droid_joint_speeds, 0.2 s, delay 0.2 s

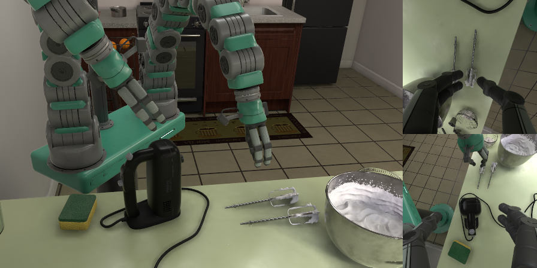R joints 45 1 0 21 33 33 -10, 460 -356 285, 29 46 -84, 85 -53 0, 104, tips 0 -61 146, 12 60 147, -12 60 147. L joints -40 11 4 17 -14 21 -8, 646 -152 126, 33 -9 -94, -63 72 -29, 25, tips 0 22 146, 12 -20 147, -12 -20 147. Camera 925 -913 612, -45 76 -47, 85 52 3

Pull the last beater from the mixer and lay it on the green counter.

done
